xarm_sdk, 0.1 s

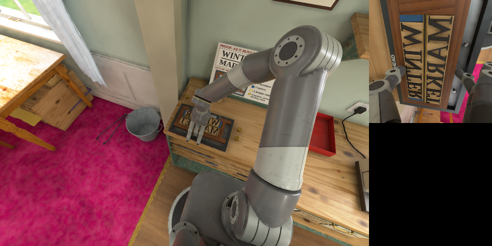R 476 256 53, 13 0 -99, -99 3 -13, 123, tips 0 -74 176, 30 122 159, 0 72 178, -30 125 157. Base. Camera 3 180 878, 46 17 -87, 35 -94 0
arm.set_servo_cartesian([475.6, 255.7, 53.3, -172.5, 0.2, -91.5])
arm.set_gripper_position(689)
arm.move_thumb(0.0, -74.4, 175.6)
arm.move_index(30.3, 122.3, 159.1)
arm.move_middle(0.0, 72.3, 177.6)
arm.move_ring(-30.3, 124.5, 156.8)
base.move(0.0, 0.0, 0.0)

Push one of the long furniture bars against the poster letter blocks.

arm.set_servo_cartesian([471.8, 255.9, 53.9, -172.5, 0.2, -91.4])
arm.set_gripper_position(663)
arm.move_thumb(0.0, -74.9, 175.6)
arm.move_index(30.3, 125.5, 156.0)
arm.move_middle(0.0, 67.9, 178.3)
arm.move_ring(-30.3, 124.2, 157.0)
